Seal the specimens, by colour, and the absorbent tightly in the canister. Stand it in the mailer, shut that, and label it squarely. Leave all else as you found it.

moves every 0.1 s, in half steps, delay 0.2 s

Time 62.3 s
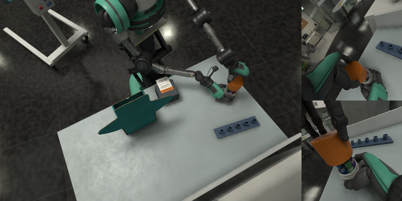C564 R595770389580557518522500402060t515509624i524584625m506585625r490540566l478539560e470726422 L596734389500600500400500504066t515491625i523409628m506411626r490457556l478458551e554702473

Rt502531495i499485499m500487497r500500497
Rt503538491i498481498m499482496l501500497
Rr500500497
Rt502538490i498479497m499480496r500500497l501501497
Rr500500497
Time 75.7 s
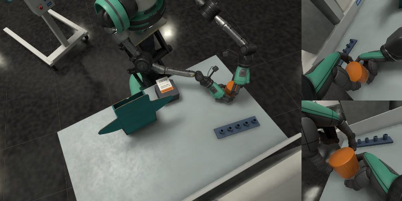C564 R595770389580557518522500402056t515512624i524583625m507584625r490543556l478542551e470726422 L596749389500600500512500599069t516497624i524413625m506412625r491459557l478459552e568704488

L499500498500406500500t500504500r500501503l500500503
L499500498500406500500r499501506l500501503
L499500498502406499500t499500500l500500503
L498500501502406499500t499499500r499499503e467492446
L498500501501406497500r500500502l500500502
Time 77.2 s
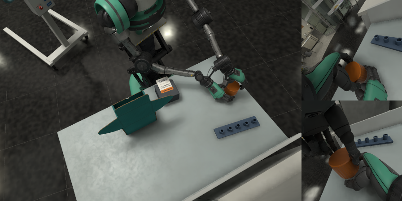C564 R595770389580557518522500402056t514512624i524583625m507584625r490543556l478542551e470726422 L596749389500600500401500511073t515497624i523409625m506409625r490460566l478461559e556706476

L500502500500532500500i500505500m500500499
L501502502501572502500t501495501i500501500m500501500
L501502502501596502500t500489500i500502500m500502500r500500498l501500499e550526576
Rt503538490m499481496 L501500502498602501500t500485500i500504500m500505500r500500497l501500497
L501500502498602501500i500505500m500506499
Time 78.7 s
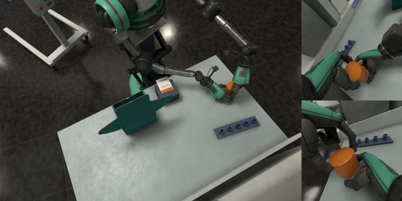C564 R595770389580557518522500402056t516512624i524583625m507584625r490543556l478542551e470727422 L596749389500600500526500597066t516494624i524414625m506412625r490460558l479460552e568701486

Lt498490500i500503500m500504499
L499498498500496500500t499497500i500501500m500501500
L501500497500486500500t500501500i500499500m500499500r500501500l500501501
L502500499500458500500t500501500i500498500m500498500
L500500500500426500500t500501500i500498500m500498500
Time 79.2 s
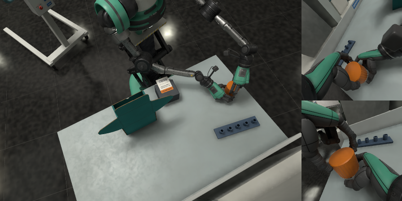C564 R595770389580558518522500402056t516512624i524583625m507584625r490543556l478542551e470727422 L596749389500600500524500597067t515495624i524413625m506412625r490459557l478459552e568702487

L498500501500410500500t500501500i500497500m500497500
L497498499500406500500t501505500i500494500m500494500r500500502l501500501
L499498498500406500500m500496500r500500504l501501504
L499500498501406497500t500503500m500498500r500501504
L500500500501406497500r500499504l500500502
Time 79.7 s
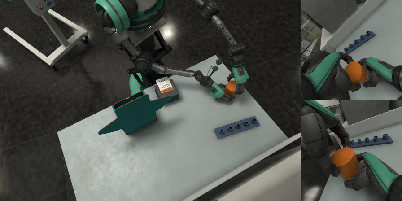C564 R595770389580558518522500403056t515512624i524583625m507584625r490543556l478542551e470727422 L596749389499600500457500590078t515499624i524408625m506407625r490460558l478460553e568708494

L498500501501406497500t500499500r500499503l500500502e465492446
L500500500502406499500r500499503
L500498500502412499500l501501502
L498500501502442499500r499500502l500500502
Ll500500502
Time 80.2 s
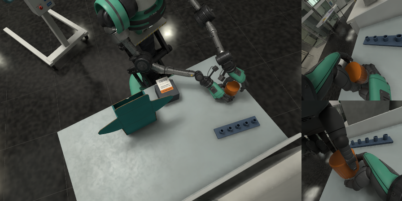C564 R595770389580557518522500403056t515512624i524583625m507584625r490543556l478542551e470726422 L596749389499600499405500530080t515501624i524406625m506406625r491459564l479461557e561708484

hold
L501498502502500499500
Lt500496500i499504500m500503500
L498500501500494500500t500493500i499506500m500505500
L498502501500490500500i500506500m500505500
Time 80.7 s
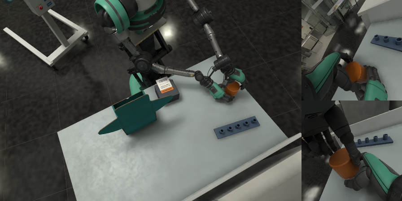C564 R595770389580558518522500402056t515512624i524583625m507584625r490543556l478542551e470726422 L596749389500600500401500513079t515500624i524406625m506406625r490459566l478461560e556706477

L500500500500488500500t500494500i500506500m500505500
L500500500500496500500t500499500i500501500m500505500
L500500500500532500500t500498500i500501500m500501500
L500502500501574502500t500493500i500503500m500502499r500500499l501500499
L501502502501596502500t500488500i500506500m500504499r500500497l501500497e550524576
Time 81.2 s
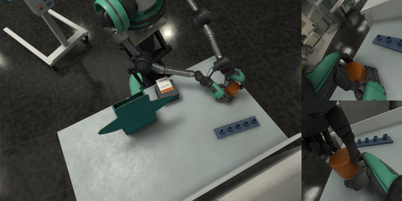C564 R595770389580557518522500403056t515512624i524583625m507584625r490543556l478542551e470726422 L596749389500600500400500509068t515495624i524412625m506412625r490459566l478461560e555705476

L501500502500600500500t500486500i499506500m500505499
L500500500498600501500r500500497l501500497
L500500500499602503500t500486500i499507500m500506500r500500497l501499497
L500500500499602503500
L502500499498600501500r500500497l500500498
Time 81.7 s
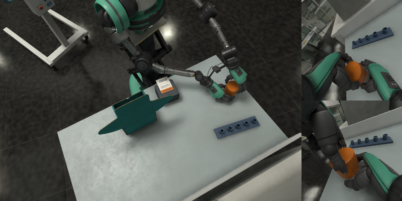C564 R595770389580558518522500402056t515512624i524583625m507584625r490543556l478542551e470726422 L596750389500600501440500580066t515494624i523413625m506412625r490459562l479461556e565709491

L502498499498600501500m500505500l500500498
L502498499499594503500r500499497l500500498
L501498497497562503500
Lt499486499i500506500r500499498l500499499
L499498498498506501500
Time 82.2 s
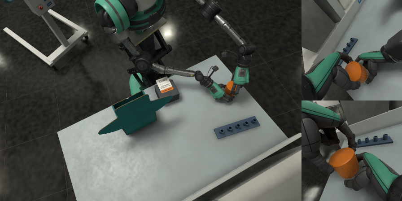C564 R595770389580557518522500402056t516512624i524583625m507584625r490543556l478542551e470726422 L596750389500600501521499598066t516494624i524414625m506413625r490459558l479460553e568703489

hold
Lt498486499r500499499l500499499
Lt498489500i500504500m500503500
L499498498500496500500t499496500i500501500m500501500
L499498498500486500500t500501500i500499500m500499500r500501501l500501501
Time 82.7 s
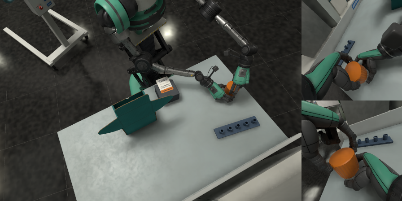C564 R595770389580558518522500402056t516512624i524583625m507584625r490543556l478542551e470726422 L596750389500600500526500597066t516494624i524414625m506413625r490458557l478459551e568701486

L500498500500456500500i500498500m500499500
L500500500500426500500t501501500i500498500m500498500
L498500501500410500500t501502500i500497500m500497500
L497500499500406500500t501505500i500494500m500494500r500500501l501500501
L499500498500406500500t500504500r500502503
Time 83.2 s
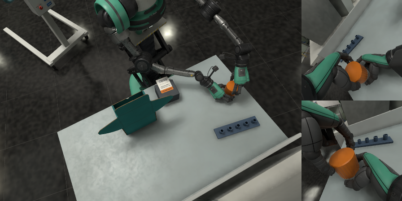C564 R595770389580558518522500403056t515512624i524583625m507584625r490543556l478542551e470726422 L596750389500600500490500599071t516497624i524411625m506411625r490459557l478459552e569705492

L499500498499406498500t499502500m500497500r500501506l501501505
L500500500501406497500i499499500
L500498500502406499500l500501503e467492446
L500498500502406499500r500500502l500500502
L500498500501412497500r500500502l500500502
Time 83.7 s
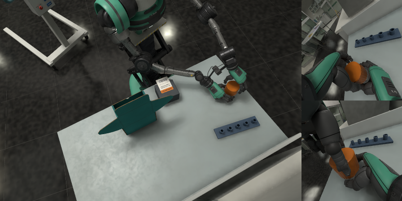C564 R595770389580558518522500403056t515512624i524583625m507584625r490543556l478542551e470726422 L596750389499600499419500559080t515501624i524406625m506406625r490460563l479461557e565709490

L498500501503442497500r500500502
L498500501504476499500l500500501
Ll500500501
hold
Lt500495500i500504500m500503500
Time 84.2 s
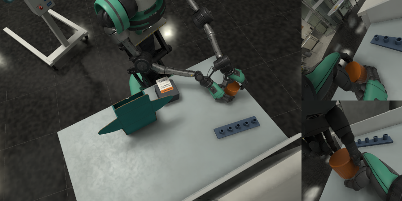C564 R595770389580557518522500403056t515512624i524583625m507584625r490543556l478542551e470726422 L596749389500600500401500512080t515501624i523406625m506406625r490460566l478461559e557705477

L498500501500496500500t500493500i500506500m500505500
L498500501500490500500t500493500i500506500m500505500
L500500500500488500500t500493500i500506500m500505500
L500500500500496500500t500494500i500501500m500500499
L500500500500532500500t500496501i500502501m500501500
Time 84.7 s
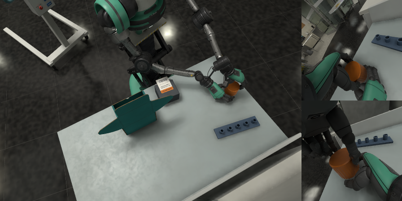C564 R595770389580557518522500403056t515512624i524583625m507584625r490543556l478542551e470726422 L596750389500600500400500508069t515494624i523411625m506410625r490460566l478461559e556705476

L500500500501572502500t501492501i500504501m500504500r500500498l501500499
L501500504501596502500t500488500i500507500m500507500r500500497l501500497e553524577
L501502504498602501500r500500497
L501502502498602501500t499487500r500500497l501500497
L500500500499602503500t499487499r500500497
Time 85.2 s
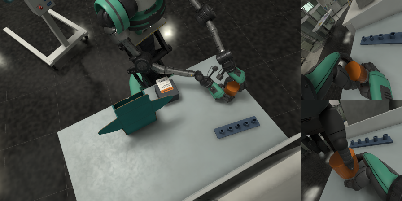C564 R595770389580557518522500402056t515512624i524583625m507584625r490543556l478542551e470726422 L596750389500600501416500554066t516493625i524413626m506411625r490460564l479461557e562708485

L502500499499602503500r500500497l500500498
L502500499498602501500r500500497l500500498
L504500499498600501500
L502498499498594501500m500504500r500499498l500499498
L501498497496562501500
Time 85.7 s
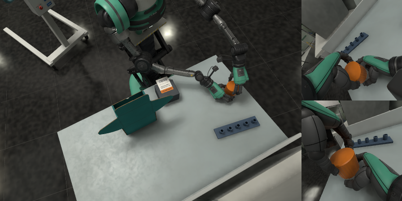C564 R595770389580558518522500402056t516512624i524583625m507584625r490543556l478542551e470726422 L596750389500600501490499599066t516493624i524413625m506412625r490460559l479460554e569706493

L499498498496526501500
L499498498r499499498l500499499
Rt500538490
Lt499490500i499503500m500503500r500499499
L499498498500496500500t500497500i500501500m500501500r500500501
L501500497500488500500t500501500i500499500m500499500r501501501l500501501
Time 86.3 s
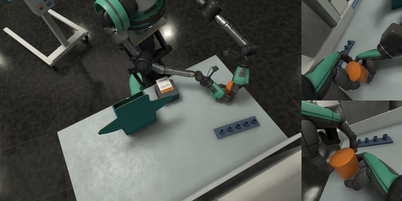C564 R595770389580558518522500402056t516512624i524583625m507584625r490543556l478542551e470726422 L596750389500600500526500597066t516493624i524413625m506412625r490459557l478459552e568701487

L502500499500458500500t500501500i500498500m500498500
L502500499500426500500t500501500i500498500m500497500
L498500501500410500500t500501500i500497500m500497500
L497498499499406498500t500505500i500495500m500495500r500500501l501500501
L497498499499406498500t500505500m500497500r499501502l501501504
